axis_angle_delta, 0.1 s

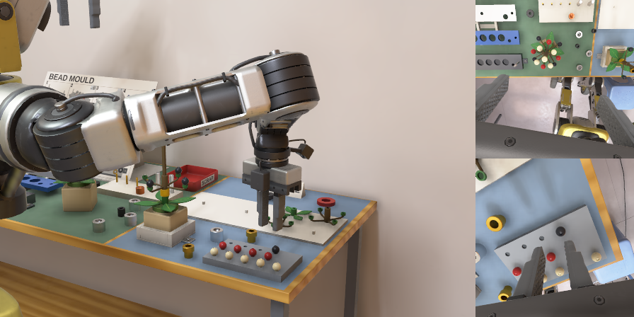R 473 -226 74, 0 0 -100, 0 -100 0, 26. L 400 279 442, 0 0 -100, 0 -100 0, 110. Base. Camera -400 -930 527, 71 65 -28, 67 -74 0

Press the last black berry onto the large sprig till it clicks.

right position: 0.5 -1.0 -3.7; rotation: -0.15 -0.11 -0.98 1.8
left position: 0.0 0.0 0.0
base: 0.0 0.0 0.0
